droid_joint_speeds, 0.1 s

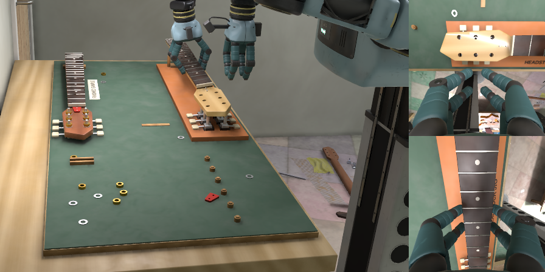R joints 75 77 -79 114 -88 97 37, 376 -343 98, -19 -1 -98, -98 0 19, 42, tips 19 -28 131, 19 30 131, -19 30 131, -19 -27 131. L joints 105 0 -96 101 -76 81 9, 317 -96 157, 0 0 -100, -1 -100 0, 14, tips 19 15 131, 19 -15 131, -19 -15 131, -19 15 131. Torso joints 719. Base. Camera 725 1205 574, -23 -89 -40, -97 22 7

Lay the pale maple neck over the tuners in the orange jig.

[0.00, 0.00, 0.00, 0.00, 0.00, 0.00, 0.00, 0.76, 0.000, 0.000, 0.000, 0.000, 0.000, 0.000, 0.000, 0.000, 0.000, 0.000, 0.000, 0.000, 0.00, 0.00, 0.00, 0.00, 0.00, 0.00, 0.00, 0.88, 0.000, 0.000, 0.000, 0.000, 0.000, 0.000, 0.000, 0.000, 0.000, 0.000, 0.000, 0.000, 0.000, 0.000, 0.000, 0.00]
